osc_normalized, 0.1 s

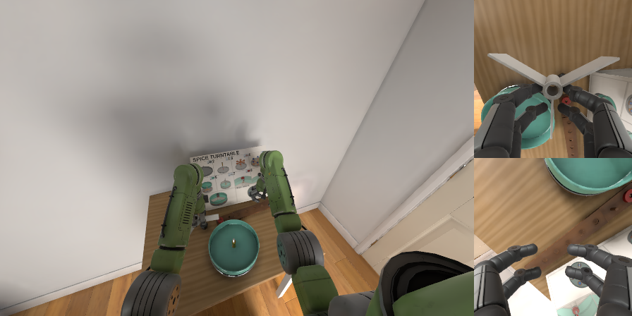R 560 -245 119, 0 0 -100, 50 87 0, 41, tips 18 -29 134, 18 28 130, -18 26 130, -18 -26 130. L 520 61 140, 1 0 -100, 100 -2 1, 26, tips 19 20 147, 18 -22 147, -18 -16 145, -18 16 145. Base. Camera 118 -18 757, 77 -16 -61, -20 -98 0

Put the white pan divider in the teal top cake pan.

[0.000, 0.000, 0.000, 0.000, 0.000, 0.000, 0.31, 0.000, 0.031, -0.027, 0.000, 0.000, 0.000, 0.000, 0.000, 0.000, 0.000, 0.000, 0.000, -0.071, -0.119, 0.024, -0.002, 0.001, 0.022, 0.82, 0.000, 0.000, 0.000, 0.000, -0.007, 0.001, 0.000, -0.013, 0.006, 0.000, 0.000, 0.000, 0.000, 0.000, 0.000]
